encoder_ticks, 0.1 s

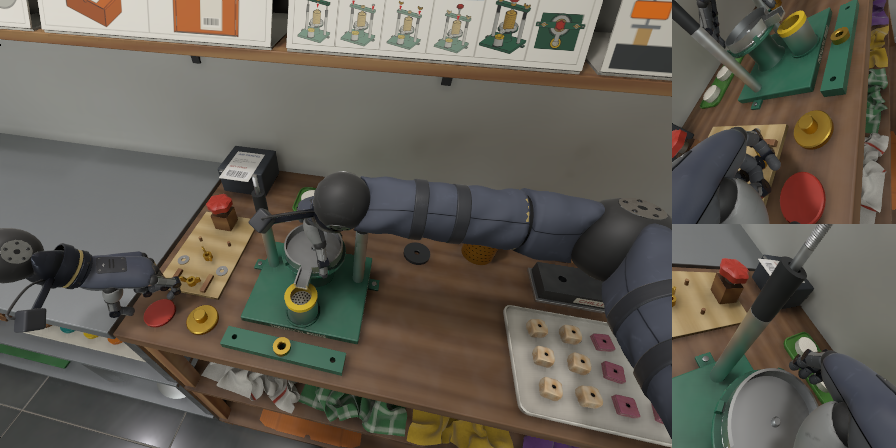R joints 80 12 -90 99 -134 73 -111, 511 96 102, -2 2 -100, 92 40 -1, 96, tips 15 -22 117, 21 116 118, 4 116 119, -12 116 116, -28 113 96. L joints 76 93 -101 112 113 -40 -55, 388 381 35, 0 1 -100, -57 82 1, 35, tips 15 -12 112, 15 -82 113, 6 -44 74, -10 -41 66, -21 -40 59. Torso joints 640. Base. Camera 130 9 571, 68 8 -73, 11 -99 0
2954,2184,1029,3179,529,2884,788,96,15,-22,117,21,116,118,4,116,119,-12,116,116,-28,113,96,2918,3111,894,3325,3331,1596,1424,35,15,-12,112,15,-82,113,6,-44,74,-10,-41,66,-21,-40,59,640,0,0,2048

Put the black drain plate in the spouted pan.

2954,2184,1029,3179,529,2884,788,96,15,-22,117,21,116,118,4,116,119,-12,116,116,-28,113,96,2918,3111,894,3325,3331,1596,1424,35,15,-12,112,15,-82,113,6,-44,75,-10,-41,66,-21,-40,59,640,0,0,2048
